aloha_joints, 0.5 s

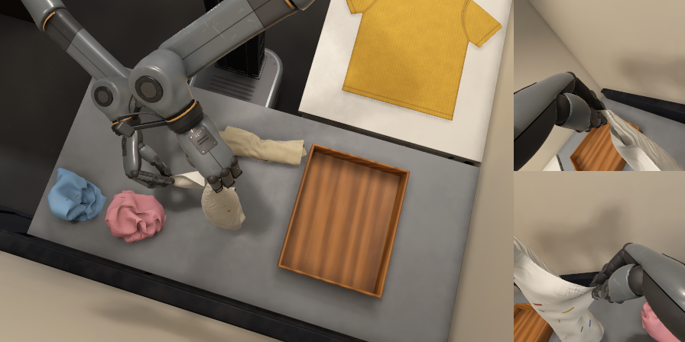R joints 47 36 -70 93 -1 -27 129, 628 102 297, 13 81 -56, 99 -11 8, 0, tips 15 42 124, 24 52 125, 6 51 126, -13 48 121. L joints 123 60 -125 114 71 -85 134, 623 238 457, 20 20 -96, -49 -83 -27, 0, tips 17 -46 123, 24 -55 126, 6 -45 124, -13 -47 121. Torso joints 819. Base. Camera 721 349 1165, -19 -6 -98, -30 95 0
[2.152, 1.042, -2.176, 1.989, 1.233, -1.486, 2.335, 0.00, 0.017, -0.046, 0.123, 0.024, -0.055, 0.126, 0.006, -0.045, 0.124, -0.013, -0.047, 0.121, 0.828, 0.624, -1.218, 1.619, -0.013, -0.470, 2.260, 0.00, 0.015, 0.042, 0.124, 0.024, 0.052, 0.125, 0.006, 0.051, 0.126, -0.013, 0.048, 0.121, 0.819, 0.000, 0.000, 0.000]

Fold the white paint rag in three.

[2.033, 1.319, -2.157, 2.085, 0.913, -1.275, 2.211, 0.00, 0.021, -0.072, 0.111, 0.023, -0.036, 0.118, 0.006, -0.040, 0.120, -0.013, -0.047, 0.121, 1.074, 0.680, -1.362, 1.666, 0.198, -0.603, 2.183, 0.00, 0.020, 0.072, 0.111, 0.022, 0.034, 0.118, 0.006, 0.041, 0.121, -0.013, 0.048, 0.120, 0.818, 0.000, 0.000, 0.000]
